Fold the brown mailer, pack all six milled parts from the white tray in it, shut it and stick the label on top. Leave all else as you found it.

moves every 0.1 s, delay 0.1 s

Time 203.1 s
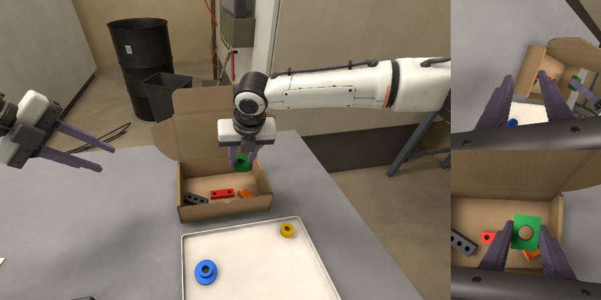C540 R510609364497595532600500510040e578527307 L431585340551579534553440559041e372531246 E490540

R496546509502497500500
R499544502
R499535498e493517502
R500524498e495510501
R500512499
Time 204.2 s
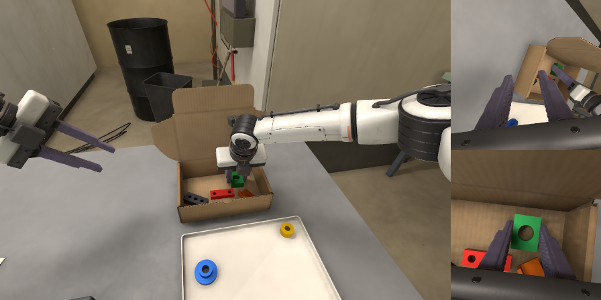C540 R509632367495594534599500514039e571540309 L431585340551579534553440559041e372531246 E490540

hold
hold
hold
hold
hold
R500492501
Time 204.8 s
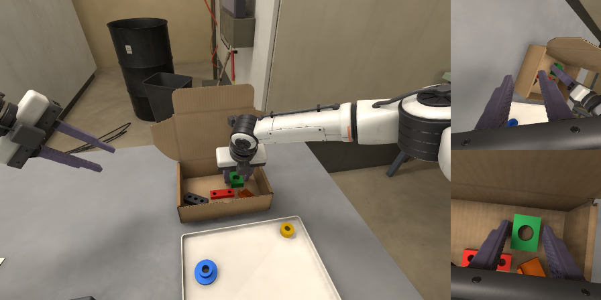C540 R509632367496594534599500514053e571540309 L431585340551579534553440559041e372531246 E490540

R500478501
R500461499
R499447497e507471497
R495450484499498500500e507470496
R489469461499496500500e509477495
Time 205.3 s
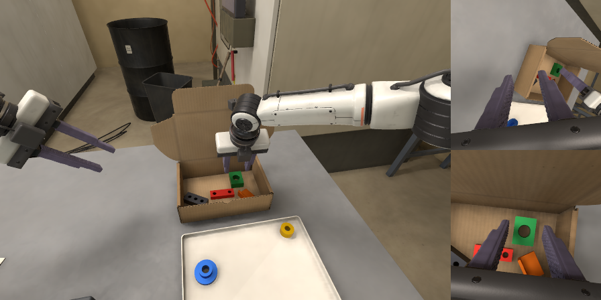C540 R508617367495594534599500514053e574532308 L431585340551579534553440559041e372531246 E490540

R485487444499495500500
R482495438500495499500
R482498437500495499500
R482500437499495500500e492491500
R482501437499494500500e486491501
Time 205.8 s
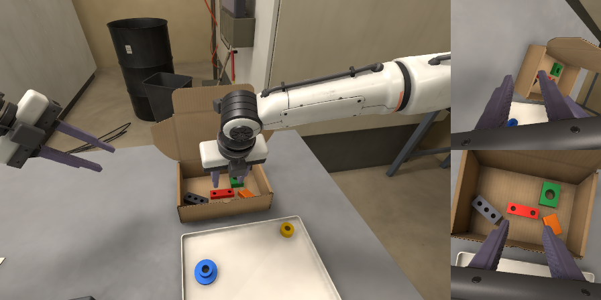C540 R500607339493594534597499523053e577523306 L431585340551579534553440559041e373531246 E490540

R482503436499494500500e480494502
R482507437499495500500e473497503
R482512439499495500500
R486521452499495500500
R492531472
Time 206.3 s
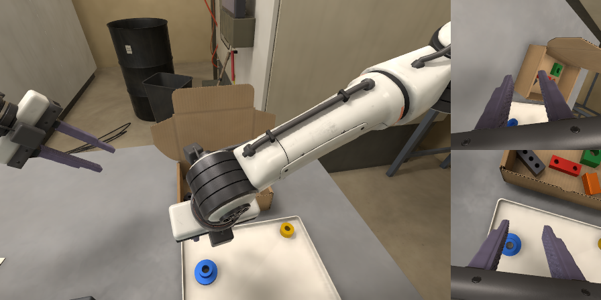C540 R491610306489594533595499532053e564521307 L431585340551579534553440559041e372531246 E490540

R497528488
R499514497
hold
hold
hold
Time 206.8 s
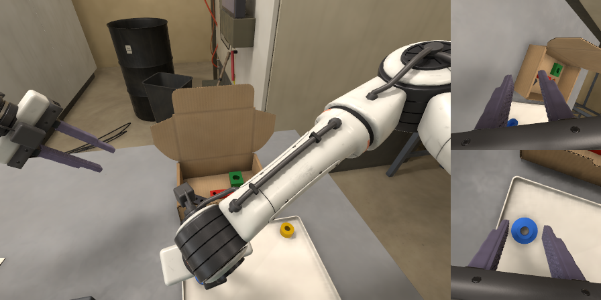C540 R489620298489594532594500535053e558528309 L431585340551579534553440559041e372531246 E490540

hold
R500511500
R500521500
R500524500e493512501
R500521500e495510501
R500513499
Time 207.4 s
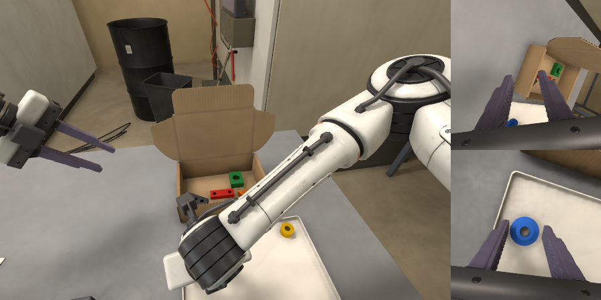C540 R489627298489594532594500534053e556532309 L431585340551579534553440559041e372531246 E490540

hold
hold
hold
R500500500500500500460
R500500500500500500460
R500500500500500500460
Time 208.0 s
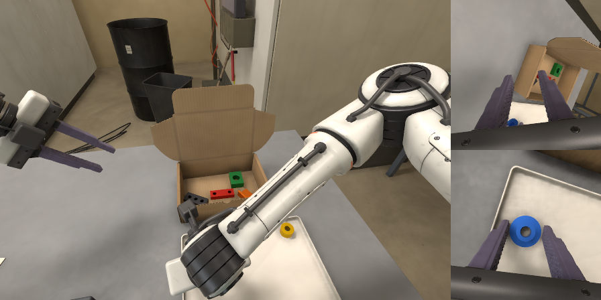C540 R489630298489594532594500535052e555534309 L431585340551579534553440559041e372531246 E490540

R500500500500500500460
hold
hold
R500494500
R500484500
R500476500
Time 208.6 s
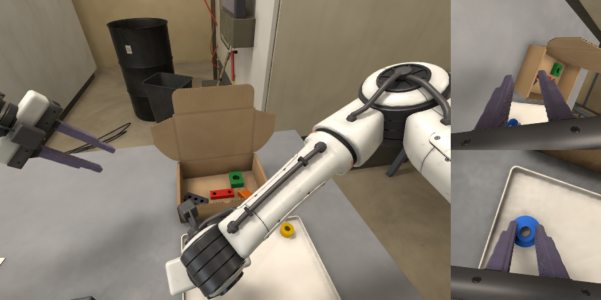C540 R489629298489594532594500535029e556534309 L431585340551579534553440559041e372531246 E490540

R500473500
R500478500
hold
R500498501
hold
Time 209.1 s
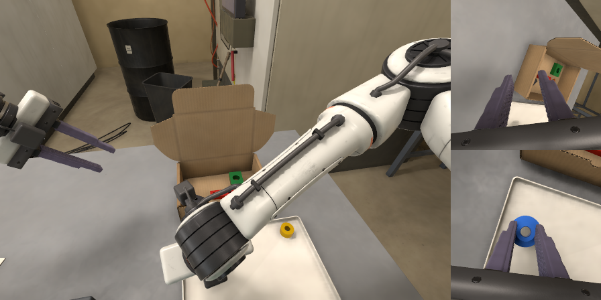C540 R489619298488594532594500535029e558527309 L431585340551579534553440559041e372531246 E490540

hold
R501487512500501500500
R502475527500503500500e515482496
R503474543499505500500e521483496
R503480556500506500500e519492497
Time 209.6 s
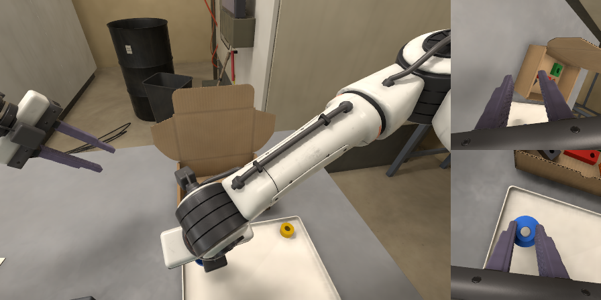C540 R489613303489594532594500533029e562523308 L431585340551579534553440559041e372531246 E490540

R504488563501506500500e515499499
R504494565501505500500e509503500
R504498566501504500500e504507501
R504500566501504500500e499510502
R505502565501504500500e493512503
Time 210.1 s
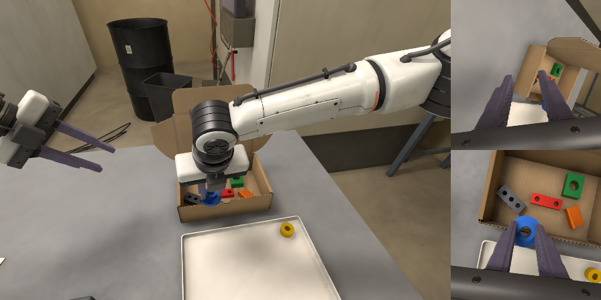C540 R491607337493594532597500523029e568523308 L431585340551579534553440559041e372531246 E490540

R504505562501503500500e489514503
R503520546501502500500e486520504
R501535527e489524503
R500543511502501500500e492524502
R500541502e495522501
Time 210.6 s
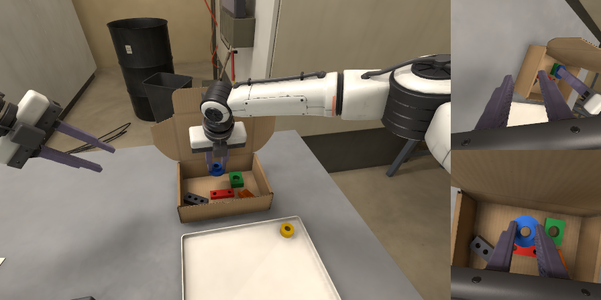C540 R493616364494595532598500518029e562533309 L431585340551579534553440559041e372531246 E490540

R499532499e497517501
R499522499e496511500
R499511499e497506500
R500503499e500502500
Re501500500
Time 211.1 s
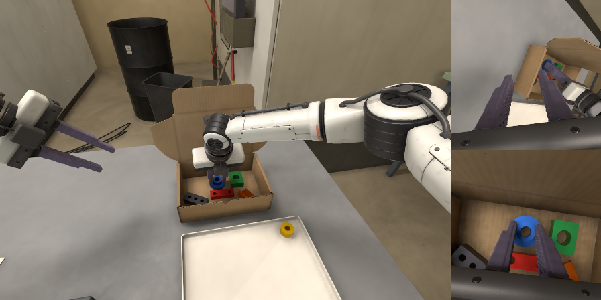C540 R493630365495594534598499518029e560540310 L431585340551579534553440559041e372531246 E490540

hold
R500500500500500500519
hold
hold
hold
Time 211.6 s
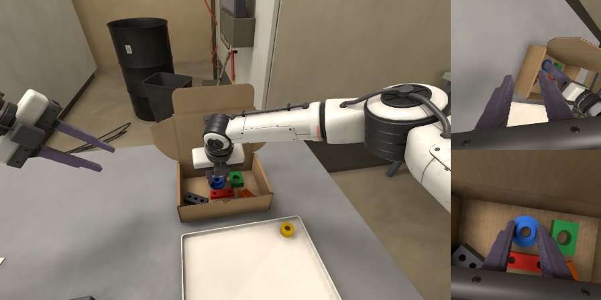C540 R493630365495594534598499518045e560541310 L431585340551579534553440559041e372531246 E490540

R500497500
R499484500
R500467499
R506452495e514470498
R514447488e522465496
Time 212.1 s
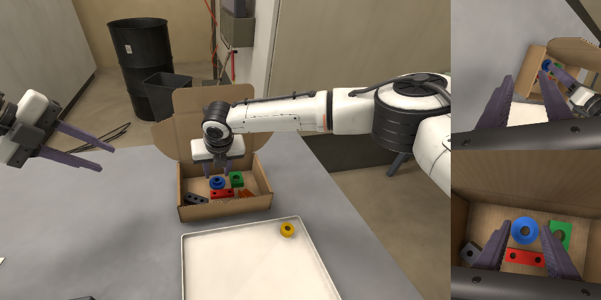C540 R494620364495594534598499518048e561537310 L431585340551579534553440559041e373531246 E490540

R530464474e541472492
R544486460e554483488
R552498454499500500500e560489483
R553500453e560493478
R553500453e557497474
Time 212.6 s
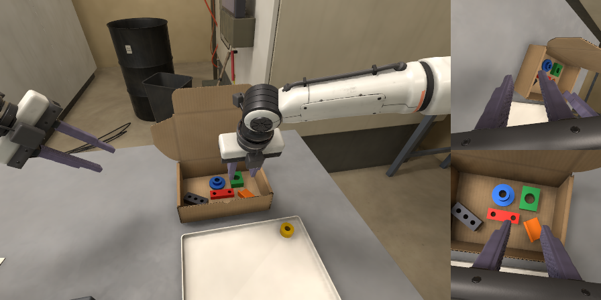C540 R514607346494594534598500518048e584524304 L431585340552579534553440559041e372531246 E490540

R553501453e555501469
R551506454e551506466
R545514459e544512467
R528528475e525516482
R510537490e504516500
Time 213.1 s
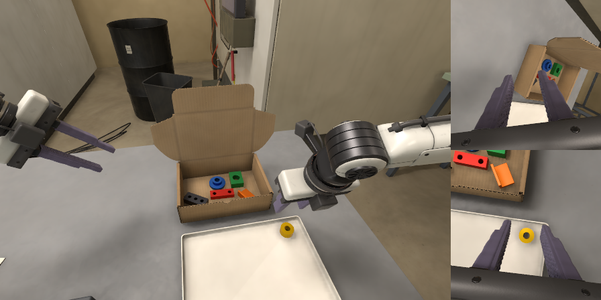C540 R539611324494594534598500518048e613526288 L431585340551579534553439559041e372531246 E490540

R501527498
hold
hold
hold
R500513500
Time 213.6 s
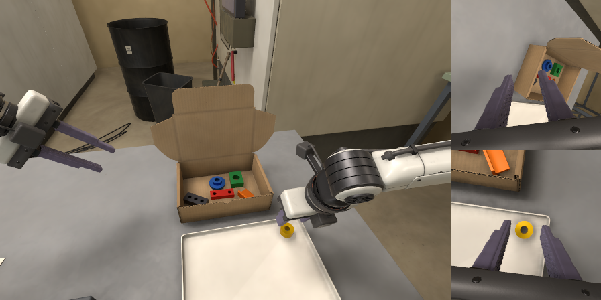C540 R540620323494594534598500518048e614531288 L431585340551579534553440559041e372531246 E490540

R500526500
R500529500
R500524501
R500515500
hold
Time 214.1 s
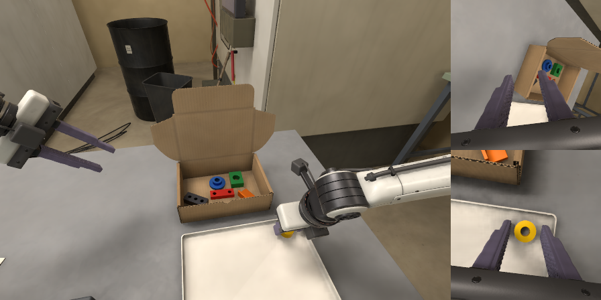C540 R540631323495594533598499518048e612536290 L431585340551579534553440559041e372531246 E490540

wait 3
R500500500500500500460
R500500500500500500460
R500500500500500500460
hold
R500500500500500500465
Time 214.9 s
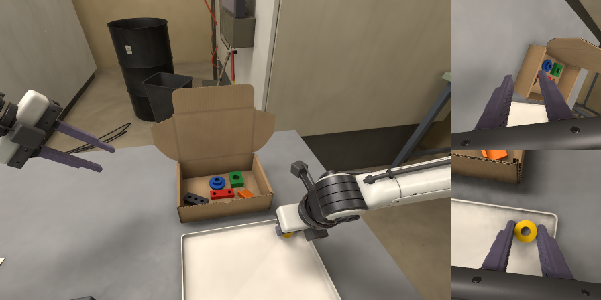C540 R540632323494594533598500518033e612537290 L431585340551579534553440559041e372531246 E490540

hold
R500498500
R500488500e502491498
R500476501e503485496
R500469500
R500470500
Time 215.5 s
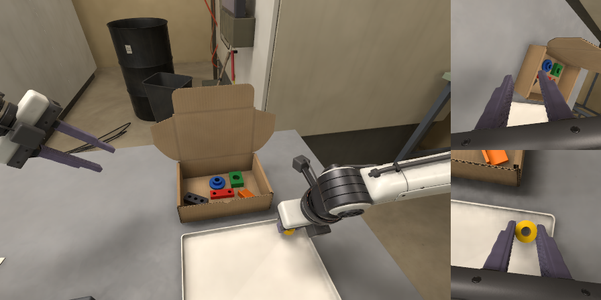C540 R540627323494594534598500518033e612534289 L431585340551579534553440559041e372531246 E490540

R500482500
R500494500
hold
hold
R497482501499493500500
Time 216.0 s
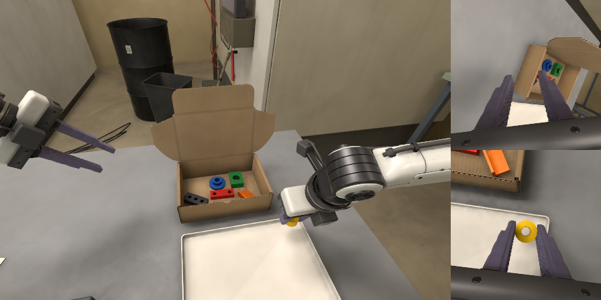C540 R540618323494594533598499518033e614530287 L431585340551579534553440559041e372531246 E490540

R492466505499487500500
R474470517499485500500
R455485529499486500500e464485528
R445495534500488500500e453488534
R444498535501489500500
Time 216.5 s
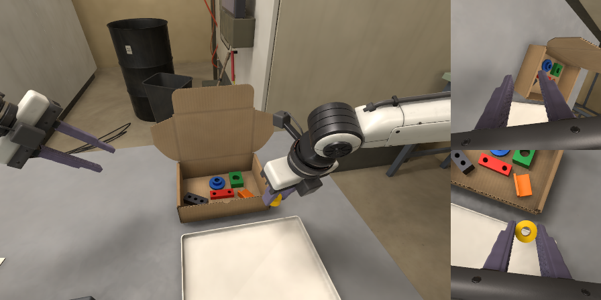C540 R526607331488595529592500540033e608524291 L431585340551579534553440559041e372530246 E490540

R444500534501490501500
R444501535501491501500
R444502535501491501500
R444502535501490501500e447509515
R446504535502491501500
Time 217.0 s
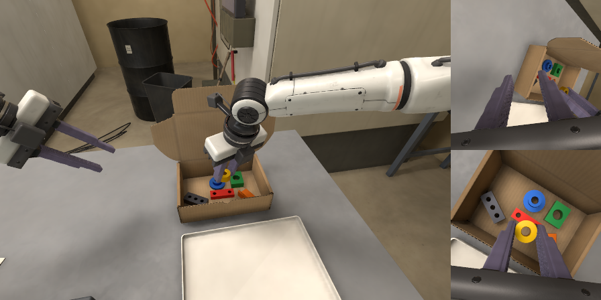C540 R496608350482595526583500556033e580526306 L431585340551579534553440559041e373531246 E490540

R449508532502492501500
R466525522502494501500
R485539511
R497545504e491524501
R501542501e494520500
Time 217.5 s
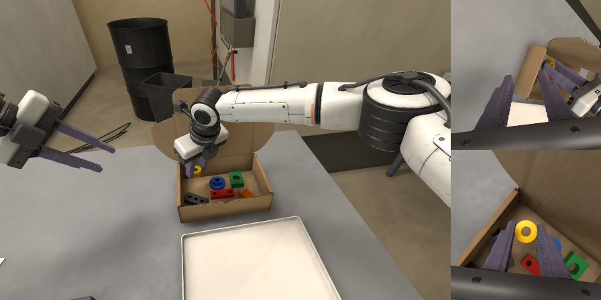C540 R477620361478594525576500565032e557536310 L431585340551579534553440559041e372531246 E490540

R501533501e496515499
R501522500500500500500
R501511500
hold
hold
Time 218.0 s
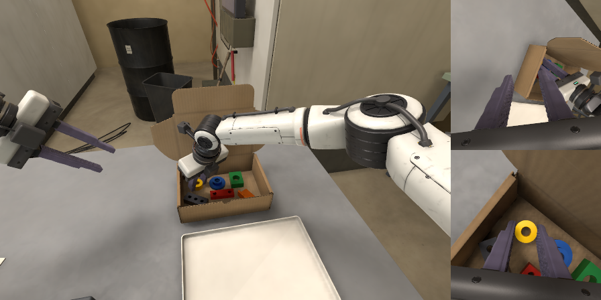C540 R478632362478594526576500565032e554544309 L431585340551579534553440559041e372531246 E490540

R500500500500500500514 L500500500500500500520
hold
hold
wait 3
R500498500 L501499502500500498500
R500484500 L508492511497497491500
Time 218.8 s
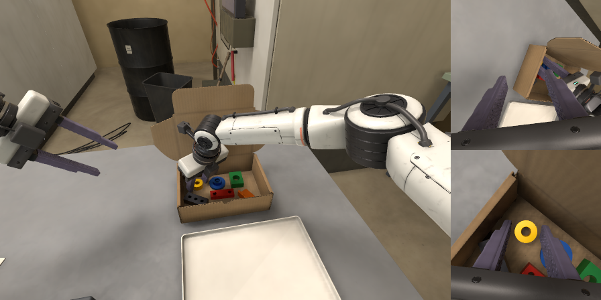C540 R477632362478594526576500565046e554544309 L431585340551579534553440559061e372531246 E490540

R500466500 L517483521494494482500
R504450500500499500500 L526475532491492473500
R511443500500498500500e519469499 L532468540489491467500
R532453499500494501500e539473497 L535465544487491464500e531529541
R554470498499489502500e561485493 L534465544486493464500e538536542
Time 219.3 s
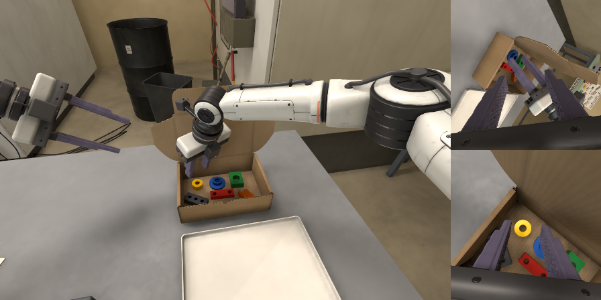C540 R480613362477594526575500566046e560533310 L442574353574559532522434572061e379536257 E490540

R566482497499487503500e570496487 L529471538487495469500e542531538
R568485497500487503500e568501481 L523477530489497476500e542520532
R568485497500486503500e562502476 L512487517494498486500
R568484498501486504500
R566480503502484505500
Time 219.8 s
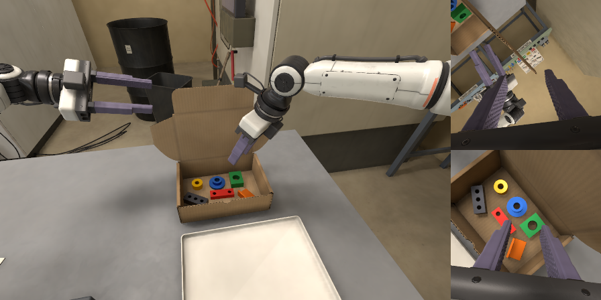C540 R512600360467592521559503581046e594529301 L455560370593523529486450585061e399548276 E490540

R561477510502481505500
R548471523503478506500 L500501501
R534466532505477507500
R522467533506479507500
R515472530506483507500
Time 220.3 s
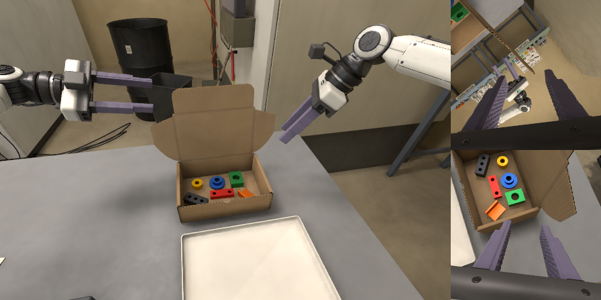C540 R541585369451586511525502597046e607533294 L455560371593523530485449585061e399548276 E490540

R509480523505488505500
R503490511503494502500
R500497503
hold
hold
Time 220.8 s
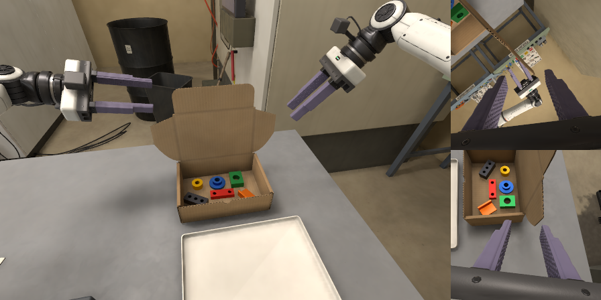C540 R546576378442581506506497600046e597532300 L455560371593523530485449585061e399548276 E490540

hold
L511502504
L523505508499500499500e516509508
L531507511e522511511
L531507512
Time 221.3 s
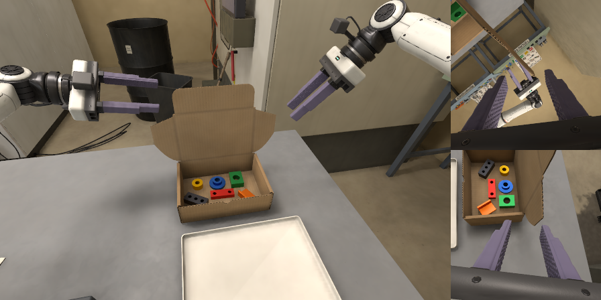C540 R546576378443582507507496600046e597532300 L460561372593522530485450585061e403550278 E490540

L526505510
L520503508
L511502505
L504501502
hold
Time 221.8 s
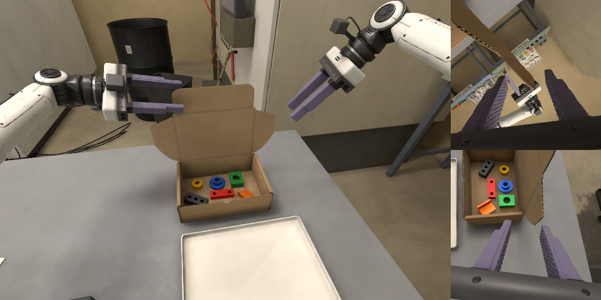C540 R546576378443582507507496600046e597532300 L472564377593522529485450585061e412551282 E490540

hold
L500500500499500500460
L500500500499500500460
L500500500500500500460
L500500500500500500460
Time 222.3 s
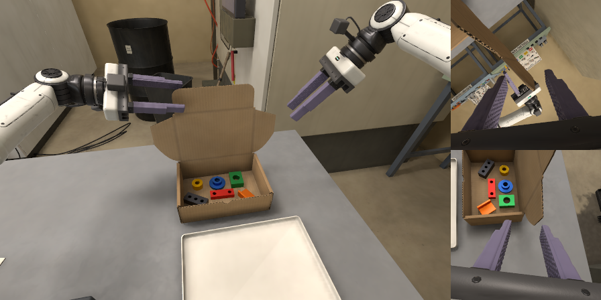C540 R546576378443582507507496600046e597532300 L473564377593522529485451586055e412551282 E490540

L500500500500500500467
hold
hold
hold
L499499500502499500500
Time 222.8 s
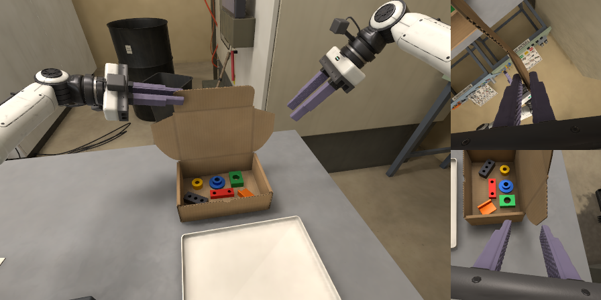C540 R546576378443582507507496600046e597532300 L473564377593523529485452586008e412551282 E490540

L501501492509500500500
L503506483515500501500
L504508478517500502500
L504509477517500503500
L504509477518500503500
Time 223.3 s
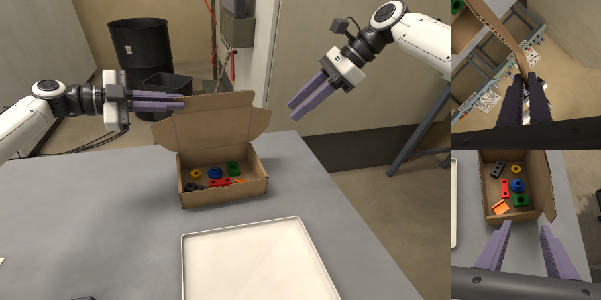C540 R546576378443582507507496600046e597532300 L474566371592520533486437576006e401559274 E490540

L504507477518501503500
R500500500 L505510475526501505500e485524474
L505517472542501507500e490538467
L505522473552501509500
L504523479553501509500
